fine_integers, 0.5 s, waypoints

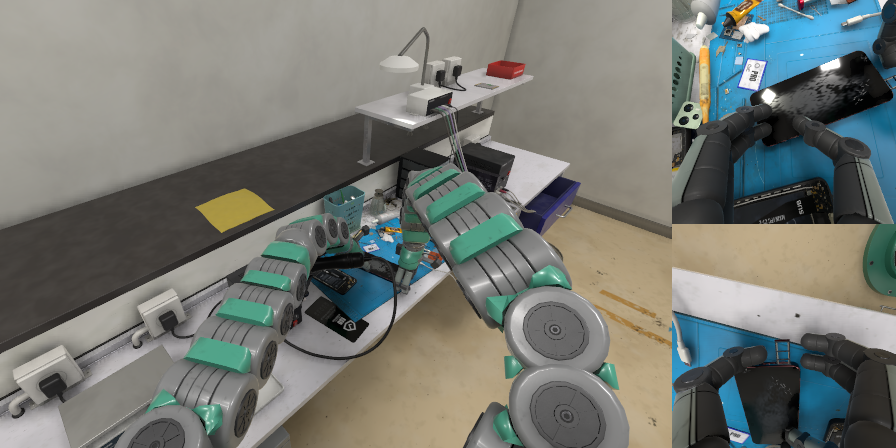R 613 -541 5, 0 0 -100, -55 84 0, 32, tips 0 -25 130, 12 24 131, -12 24 131. L 737 -460 30, 24 -58 -78, -97 -16 -18, 23, tips 0 18 144, 12 -21 147, -12 -21 146. Camera 29 -37 748, 74 -35 -58, -42 -91 0
61314,-54089,514,-8998,30072,7,3249,0,-2539,12962,1151,2429,13111,-1151,2412,13103,73718,-46036,3023,20188,-18218,8670,2267,0,1842,14389,1151,-2137,14668,-1152,-2133,14569

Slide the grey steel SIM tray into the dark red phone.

60617,-54026,1522,-8104,30195,17,3241,0,-2553,12978,1151,2444,13102,-1151,2427,13094,73714,-45909,1813,20229,-18275,8527,2651,0,2212,14550,1151,-2119,14687,-1151,-2054,14656
